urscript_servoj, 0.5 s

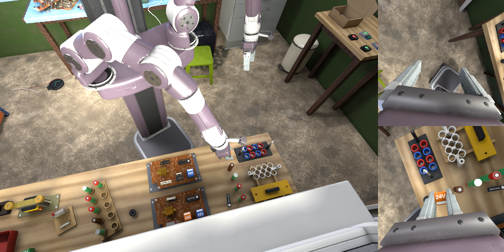R joints -30 57 34 58 57 13 100, 511 119 87, 24 35 -90, 83 -56 0, 27. L joints 77 20 49 93 47 24 88, 203 505 172, 30 -4 -95, 47 -86 18, 94. Torso joints 796. Base. Camera 678 -199 852, -43 29 -86, 57 82 -1
servoj([-0.5206, 0.9955, 0.6003, 1.0183, 0.9948, 0.2256, 1.7382]) # right
rq_move(182) # right
servoj([1.3405, 0.3494, 0.8531, 1.6198, 0.8272, 0.4171, 1.5419]) # left
rq_move(0) # left
set_torso([0.796])
set_base([0.000, 0.000, 0.0000])

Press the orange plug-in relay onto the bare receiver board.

servoj([-0.4933, 0.7160, 0.8725, 1.1070, 1.2329, 0.0477, 1.8162]) # right
rq_move(255) # right
set_base([0.000, 0.000, 0.0001])
